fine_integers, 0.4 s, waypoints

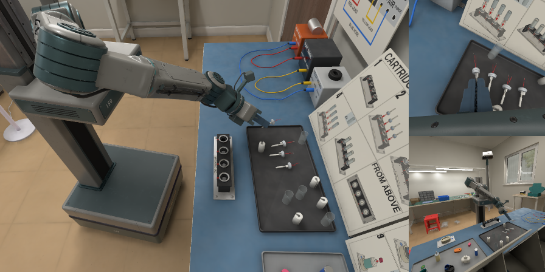R 655 -9 71, 73 18 -66, 53 -76 38, 1. Base. Camera 617 -579 652, -18 63 -76, 97 22 -4
65482,-850,7139,25607,10415,12362,135,0,0,0

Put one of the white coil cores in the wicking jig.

63514,-2010,8463,19954,17129,11588,0,2,0,-3
